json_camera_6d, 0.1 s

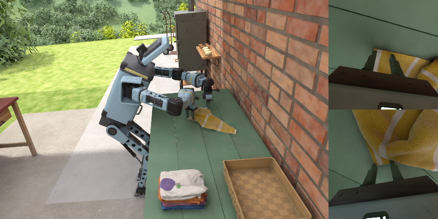R 201 59 1882, 9 89 44, 78 21 -59, 36. L 365 -25 2008, 9 89 45, 1 45 -89, 37. Base. Camera 1717, -9 -89 -45
{"right": {"position": [0.201, 0.059, 1.882], "rotation": [0.617, -0.400, 0.678, 0.782, 0.213, -0.585], "gripper": 0.036}, "left": {"position": [0.365, -0.025, 2.008], "rotation": [0.996, -0.084, -0.026, 0.015, 0.455, -0.890], "gripper": 0.037}, "base": [0.000, 0.000, 0.000]}

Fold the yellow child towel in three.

{"right": {"position": [0.209, 0.058, 1.886], "rotation": [0.617, -0.400, 0.678, 0.782, 0.213, -0.586], "gripper": 0.036}, "left": {"position": [0.365, -0.021, 2.009], "rotation": [0.996, -0.084, -0.026, 0.015, 0.455, -0.890], "gripper": 0.037}, "base": [0.000, 0.000, 0.000]}
